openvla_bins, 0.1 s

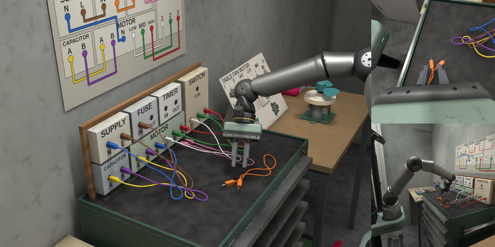R 161 120 1375, -12 98 -15, -97 -8 24, 22. Camera 1732, -3 -90 -43

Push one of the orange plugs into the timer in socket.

127 128 130 128 119 124 50
